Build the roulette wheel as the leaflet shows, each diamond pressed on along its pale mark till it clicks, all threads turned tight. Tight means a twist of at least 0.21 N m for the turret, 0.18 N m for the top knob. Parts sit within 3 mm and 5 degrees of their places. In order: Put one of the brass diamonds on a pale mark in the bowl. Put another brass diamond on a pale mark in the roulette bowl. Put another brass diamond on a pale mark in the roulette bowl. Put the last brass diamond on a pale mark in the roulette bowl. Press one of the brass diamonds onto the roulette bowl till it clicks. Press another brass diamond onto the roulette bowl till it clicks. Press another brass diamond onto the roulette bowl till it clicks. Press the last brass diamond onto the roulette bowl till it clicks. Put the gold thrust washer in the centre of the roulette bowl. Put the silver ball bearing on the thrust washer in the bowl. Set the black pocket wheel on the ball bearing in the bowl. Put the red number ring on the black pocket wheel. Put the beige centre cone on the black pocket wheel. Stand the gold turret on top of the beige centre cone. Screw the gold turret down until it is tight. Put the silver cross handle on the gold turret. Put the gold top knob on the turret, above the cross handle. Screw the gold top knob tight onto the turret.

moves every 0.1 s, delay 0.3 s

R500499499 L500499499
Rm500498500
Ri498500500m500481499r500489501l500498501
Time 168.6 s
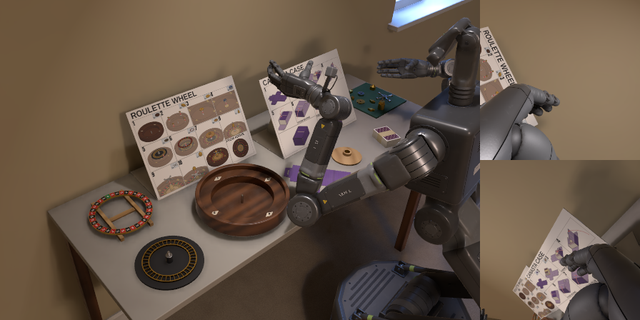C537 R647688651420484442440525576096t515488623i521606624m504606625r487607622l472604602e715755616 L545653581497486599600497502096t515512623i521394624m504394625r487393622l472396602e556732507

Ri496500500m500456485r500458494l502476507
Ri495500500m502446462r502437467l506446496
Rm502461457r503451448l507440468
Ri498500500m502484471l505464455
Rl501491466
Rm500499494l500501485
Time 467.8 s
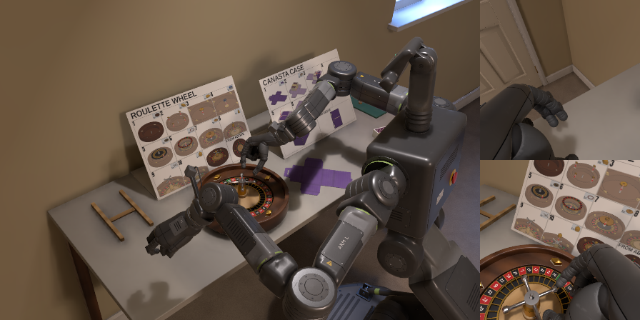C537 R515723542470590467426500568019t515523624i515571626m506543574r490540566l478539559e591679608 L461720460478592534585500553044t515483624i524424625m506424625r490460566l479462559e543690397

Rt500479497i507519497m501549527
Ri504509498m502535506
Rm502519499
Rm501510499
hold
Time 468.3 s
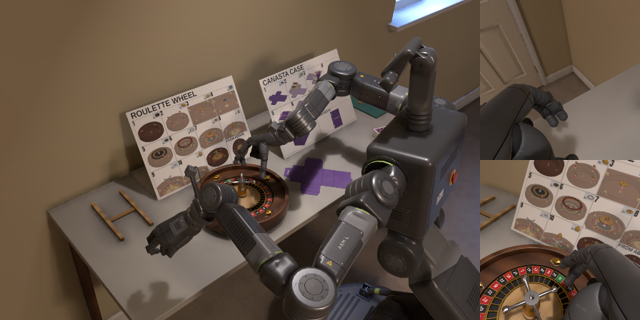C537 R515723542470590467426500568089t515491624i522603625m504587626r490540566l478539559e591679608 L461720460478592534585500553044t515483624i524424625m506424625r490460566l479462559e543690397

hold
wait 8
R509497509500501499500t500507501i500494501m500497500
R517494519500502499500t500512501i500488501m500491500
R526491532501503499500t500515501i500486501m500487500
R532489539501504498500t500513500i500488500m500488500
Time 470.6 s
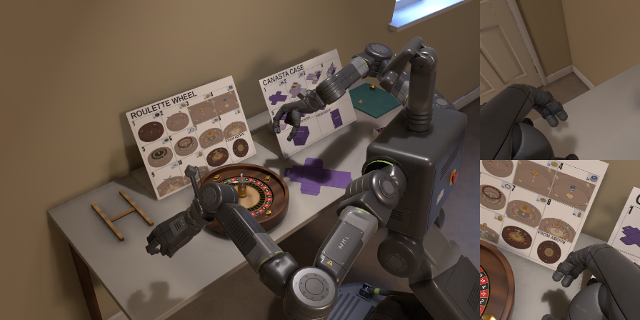C537 R545713580472593476437501578044t515517624i523575626m506577625r490540566l478539559e626672632 L461720460478592534585500553044t515483624i524424625m506424625r490460566l479462559e543690397

R538488546502505497500t500500501i500501500m500499500r499500500l500500501e555501502
R538488546502506497500t500498500i500502500r500500501
R537488546502506497500r500500501
R537488547501506497500
R537488547502505497500
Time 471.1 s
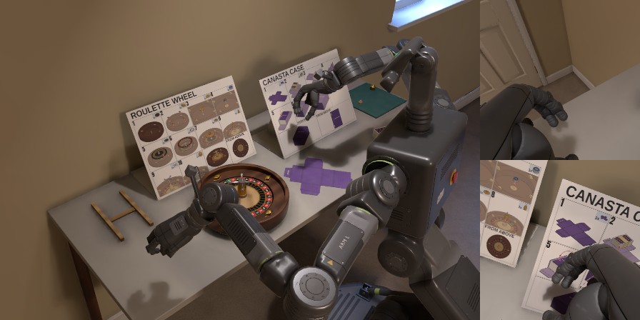C537 R563708602475595481444502583036t515522624i523572625m506574625r490540565l479539559e654671636 L461720460478592534585500553044t515483624i524424625m506424625r490460566l479462559e543690397

R538488547502505497500
R538488546502505497500
R538488547502506497500
R537488547502506497500
R537488547502505497500
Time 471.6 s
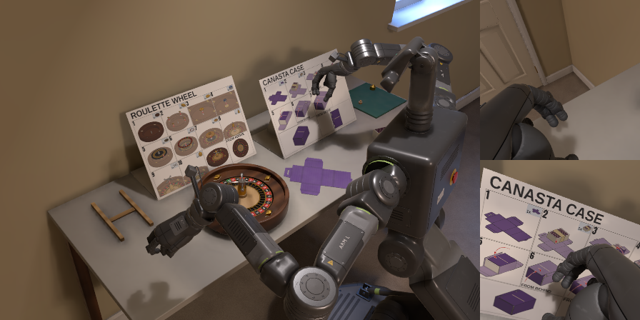C537 R581702625477596486452502588040t515519624i523575625m506574625r490540567l479539560e678675633 L461720460478592534585500553044t515483624i524424625m506424625r490460566l479462559e543690397

R537488547502505497500
R538489547502506497500
R537493546502506497500
R537498546502506497500
R537504547502506497500
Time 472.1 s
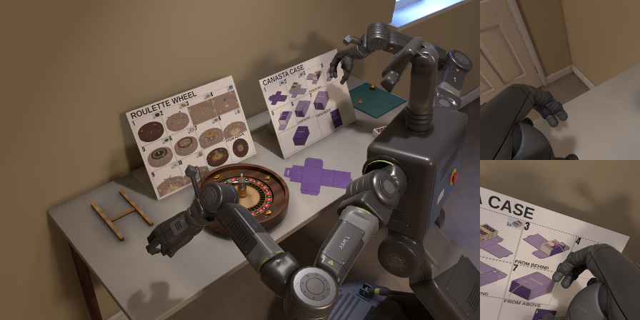C537 R599697648481598490460501592040t515519624i523575625m506574625r490540567l479539560e692678627 L461720460478592534585500553044t515483624i524424625m506424625r490460566l479462559e543690397

R537510546501506497500
R536517545501506497500
R534523543501505497500
R532527542502505497500
R531530540501506497500
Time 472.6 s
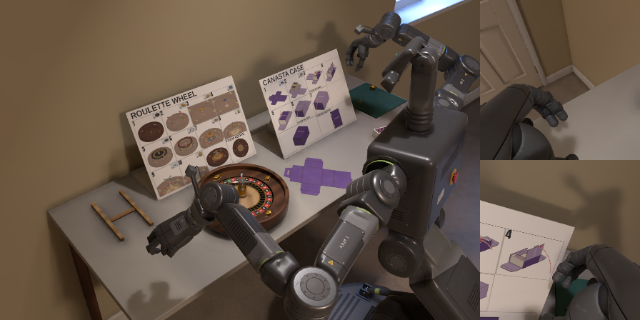C537 R617697671485599494469501595040t515519624i523575625m506574625r490540567l479539560e699680623 L461720460478592534585500553044t515483624i524424625m506424625r490460566l479462559e543690397

R532531540501506497500
R532532540501506497500
R532532540501505496500
R531531539501505496500
R530531539501505497500
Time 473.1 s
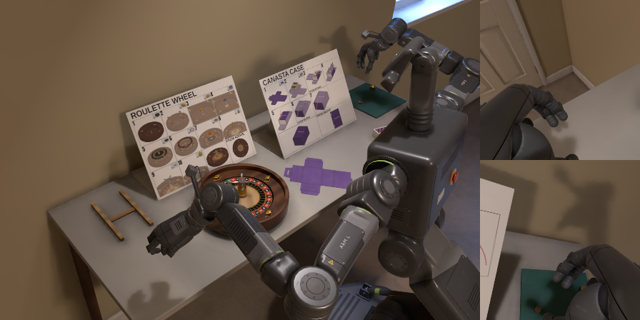C537 R633710691489599496478502598040t515519624i523575625m506574625r490540567l479539560e703681621 L462720460478592534585500553044t515483624i524424625m506424625r490460566l479462559e543690397

R530531539502506497500
R530532539502506497500
R530531539501506497500
R529529538501505497500e475502516
R526527535501505497500e471500516
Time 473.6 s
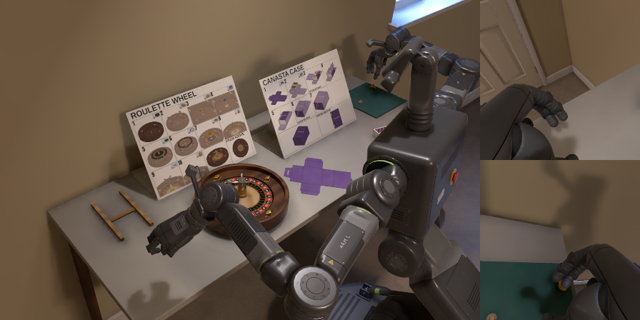C537 R649726711495600498487502599040t515519624i523575625m506574625r490540567l479539560e700682623 L462720460478592534585500553044t515483624i524424625m506424625r490460566l479462559e543690397

R520520528502504498500
R513513519501503498500
R506506510
hold
R500499500501500500500
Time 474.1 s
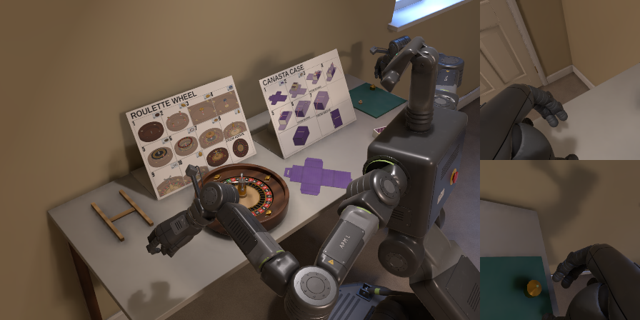C537 R663740728499600499495501600040t515519624i523575625m506574625r490540567l479539560e687683630 L462720460478592534585500553044t515483624i524424625m506424625r490460566l479462559e543690397

hold
hold
hold
hold
hold
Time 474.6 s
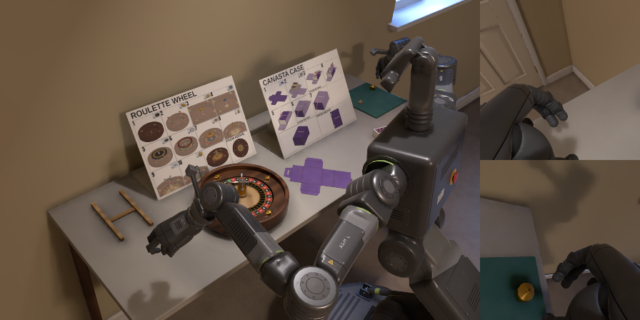C537 R665742731500600500497500600040t515519624i523575625m506574625r490540567l479539560e684684631 L462720460478592534585500553044t515483624i524424625m506424625r490460566l479462559e543690397

R498499499
hold
R498499499
hold
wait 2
R492505499
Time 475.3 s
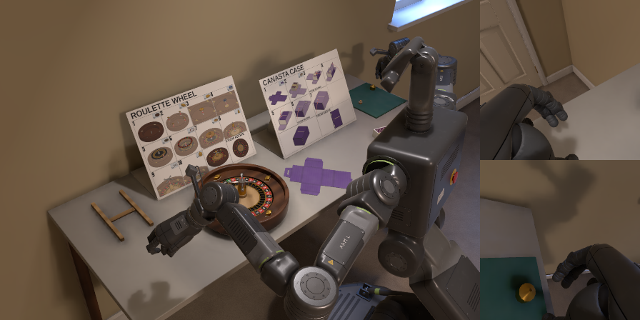C537 R664742731500600500497500600040t515519624i523575625m506574625r490540567l479539560e684684631 L462720460478592534585500553044t515483624i524424625m506424625r490460566l479462559e543690397

R484510498
R479514498
R482515498
R489514499
R495512499
hold
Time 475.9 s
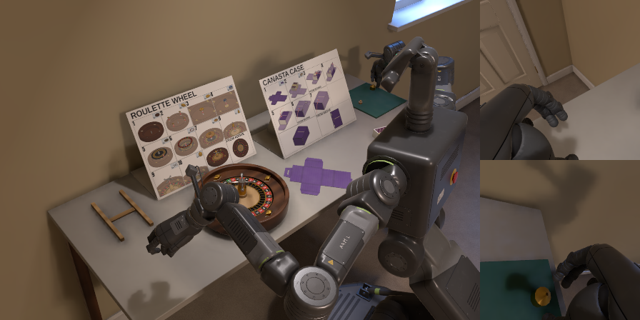C537 R659746730500600500496500600040t515519624i523575625m506574625r490540567l479539560e682684632 L461720460478592534585500553044t515483624i524424625m506424625r490460566l479462559e543690397

hold
R500499500
hold
hold
Rt500505500i500495500m500496500
hold
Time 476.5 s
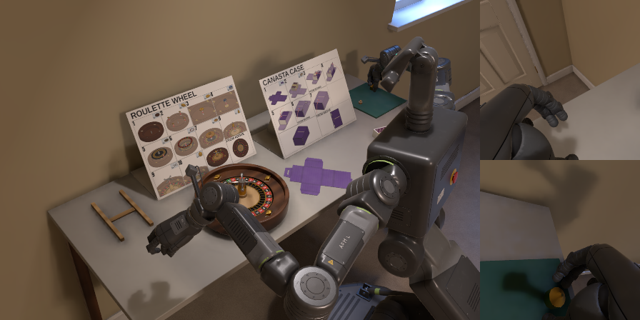C537 R657750730500600500497500600040t515519624i523575625m506574625r490540567l479539560e681686633 L462720460478592534585500553044t515483624i524424625m506424625r490460566l479462559e543690397

Rt500505500i500495500m500496500
Rt500504500i500495500m500496500
Rt500504500i500495500m500496500
Rt500504500i500495500m500496500
Rt500504500i500495500m500496500
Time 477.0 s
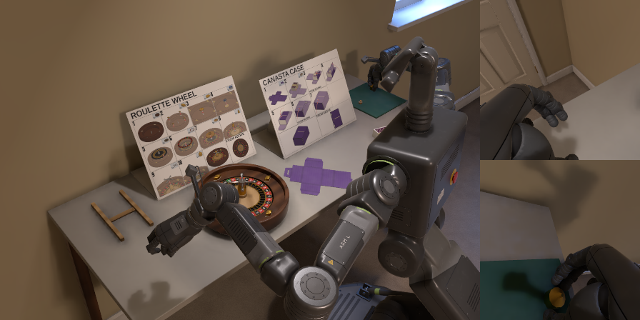C537 R656750730500600500496500600030t515524624i523569625m506570625r490540567l479539560e680686633 L461720460478592534585500553044t515483624i524424625m506424625r490460566l479462559e543690397

Rt500504500i500495500m500496500
Rt500499500i500499500m500496500
R500499499t500503499i500498499m500500499
Rt500508498i500497499m500499499r500500498l500500498
Rt501513497i499495499m500497499r500500497
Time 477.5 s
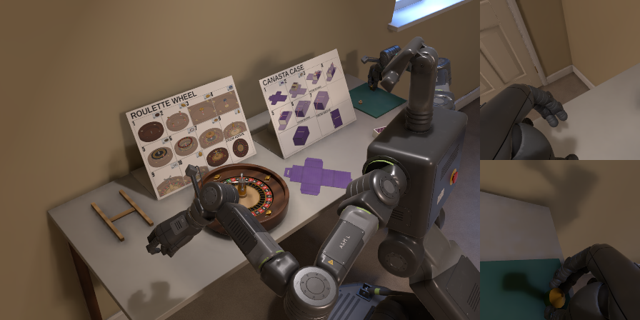C537 R656750730500600500496500600020t515528625i524562626m506564625r490540567l479539560e680686633 L461720460478592534585500553044t515483624i524424625m506424625r490460566l479462559e543690397

Ri499495498r500500497l501500497
Ri499493498m500494498r500500497
Rr500500497l501500498
Rr500500497l500500498
Rt501511497r500500497l500500498
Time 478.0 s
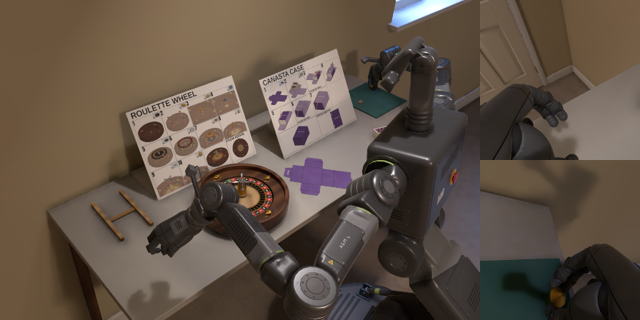C537 R656750730500600500496500600018t515530624i524562625m506564625r490540563l479539557e681686633 L461720460478592534585500553044t515483624i524424625m506424625r490460566l479462559e543690397

R500497499
R498491496500499500500r500501497l500501498
R496484490500498500500
R490480476500495500500
R484480461500493501500r500501498l500501498
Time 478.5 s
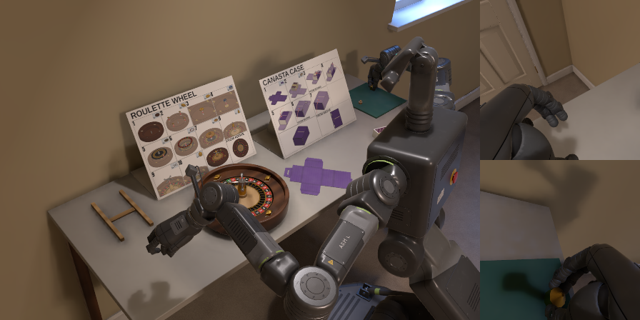C537 R657750730500600500496500600018t515530624i524562625m506564625r490540560l479540554e681686633 L461720460478592534585500553044t515483624i524424625m506424625r490460566l479462559e543690397

R480480450500491501500
R478480446500490500500
R477480445500489500500r499502499
R477481445499489500500
R477481445499489500500
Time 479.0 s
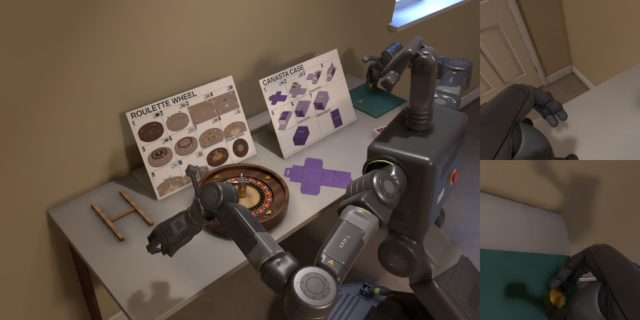C537 R650742715500600500486500599018t515530624i524562625m506564625r490542556l478541551e695683626 L462720460478592534585500553044t515483624i524424625m506424625r490460566l479462559e543690397

R476481445499489500500
R476481445499490500500e516503486
R477481445499490500500e514505487
R477481445499489500500e511505489
R477482445499489500500e507503492
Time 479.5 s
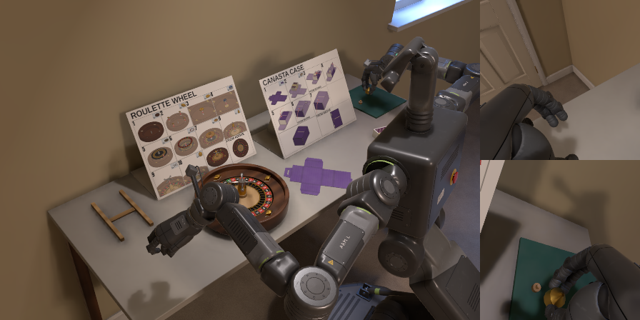C537 R640732688500600501469499595018t515530624i524562625m506564625r490543556l478542551e708683616 L462720460478592534585500553044t515483624i524424625m506424625r490460566l479462559e543690397

R476482445499489500500
R476482446499489500500
R474481447499489500500
R471481448499489500500
R467481450499489500500
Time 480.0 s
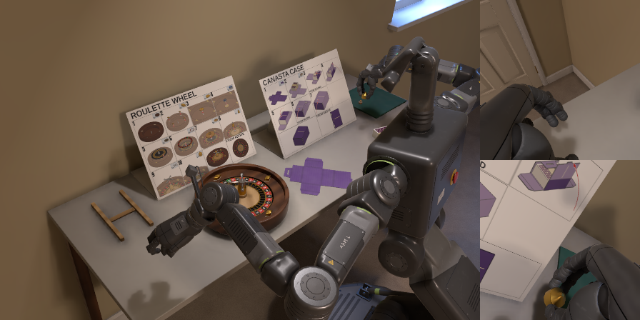C537 R629723662500600501453499588018t515530624i524562625m506564625r490543556l478542551e714685611 L462720460478592534585500553044t515483624i524424625m506424625r490460566l479462559e543690397

R464481453499489500500
R461481456499489500500t502511497
R458481458499489500500
R456481462499489500500
R454481463499489500500
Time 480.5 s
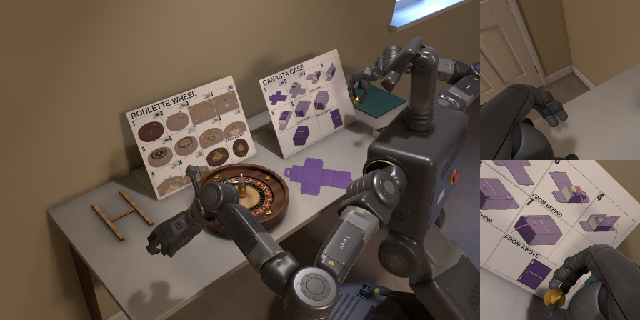C537 R614714637500600501438499579018t515530624i524562625m506564625r490543556l478542551e709683616 L462720460478592534585500553044t515483624i524424625m506424625r490460566l479462559e543690397

R454481464499490500500e443481528
R453481464500490500500e441477524
R454481465500490500500
R454482464500489500500
R454480464500489500500
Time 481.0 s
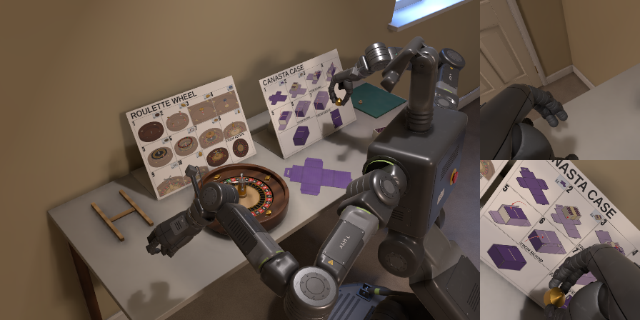C537 R593705618500600500425500566018t516530624i524562625m506564625r490543556l478542551e686677630 L461720460478592534585500553044t515483624i524424625m506424625r490460566l479462559e543690397

R454481465500490500500
R454481465500490501500e441480496
R455482464499490501500e445480492
R455483463499489501500e448480488
R455485463500489500500e445484484
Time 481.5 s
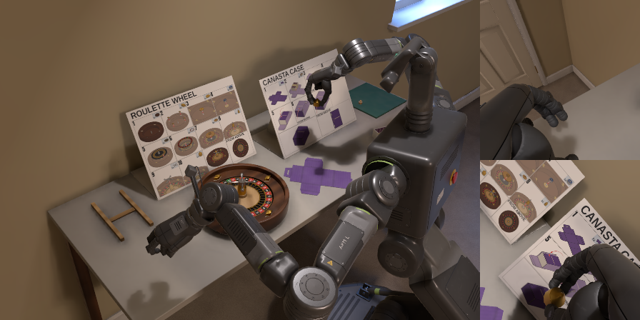C537 R570696601501600501415500552018t516530624i524562625m506564625r490543556l478542551e655666636 L461720460478592534585500553044t515483624i524424625m506424625r490460566l479462559e543690397

R456492462500489500500e448490483
R457498460500489501500
R459507459500489501500
R461514458500488501500
R464521458500489501500
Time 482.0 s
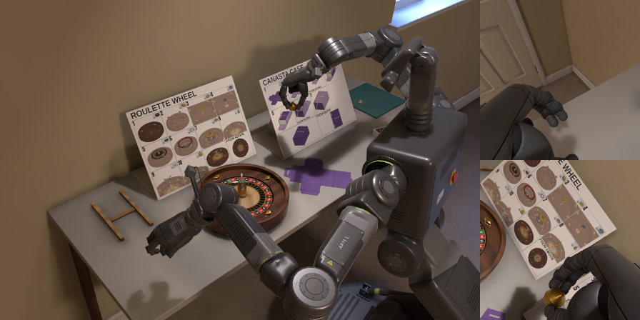C537 R548690582501600501407501536018t516530624i524562625m506564625r490543556l478542551e628658629 L461720460478592534585500553044t515483624i524424625m506424625r490460566l479462559e543690397

R467527458499489501500
R469530459499490501500
R470531459500490501500
R470532459500490501500
R471531460500489501500
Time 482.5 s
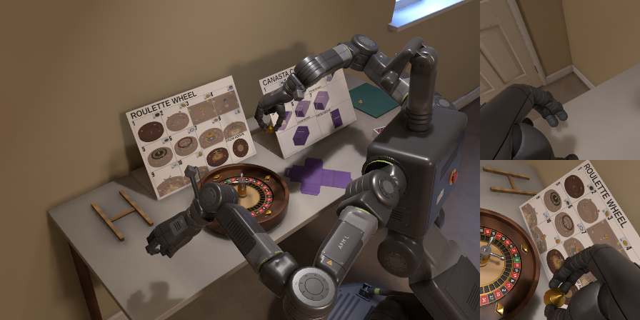C537 R529700561500600500402500518018t516530624i524562625m506564625r490543556l478542551e606660619 L461720460478592534585500553044t515483624i524424625m506424625r490460566l479462559e543690397

R472530462500490500500
R474527465500491501500
R480521473499493501500
R487515481499495501500
R494507491
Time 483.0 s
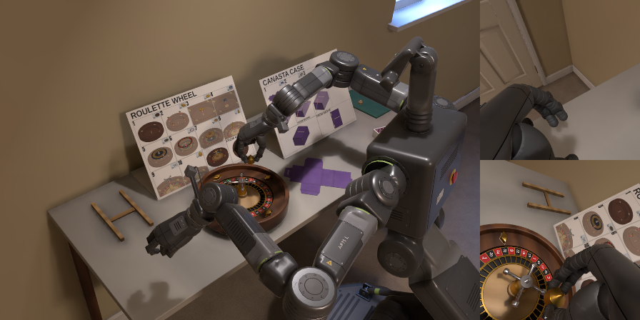C537 R514715541501600501400501501018t516530624i524562625m506564625r490543556l478542551e590669605 L461720460478592534585500553044t515483624i524424625m506424625r490460566l479462559e543690397

hold
hold
hold
hold
hold
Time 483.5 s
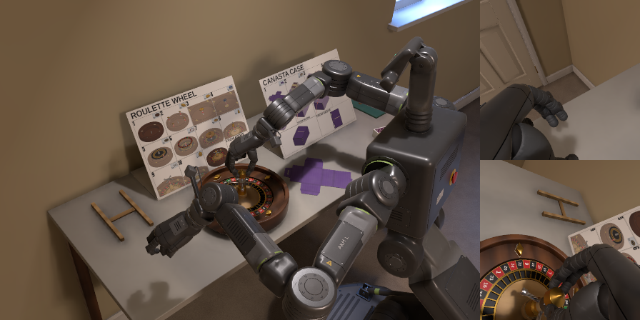C537 R509721534500600500400500495018t516530624i524562625m506564625r490543556l478542551e584673598 L461720460478592534585500553044t515483624i524424625m506424625r490460566l479462559e543690397

R503498501
hold
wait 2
R501503502
R500508503
R501511503
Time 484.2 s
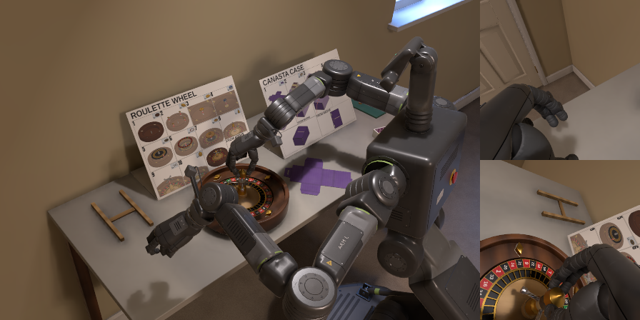C537 R510721535500600500400500495018t516530624i524562625m506564625r490543556l478542551e585673598 L461720460478592534585500553044t515483624i524424625m506424625r490460566l479462559e543690397

R501509502
hold
R501501500
hold
Rt500510497
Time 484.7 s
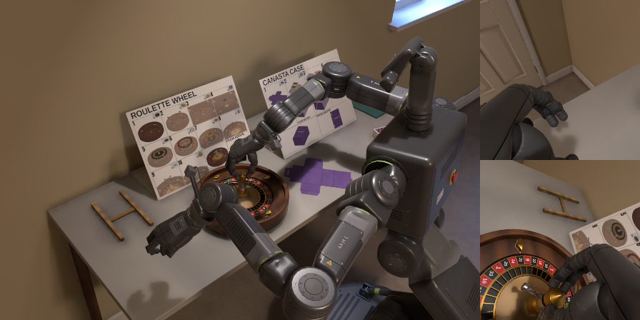C537 R509725535500600500400500495018t516530624i524562625m506564625r490543556l478542551e585675599 L461720460479592534585500553044t515483624i524424625m506424625r490460566l479462559e543690397

hold
hold
R502499500
R502500500
hold
hold
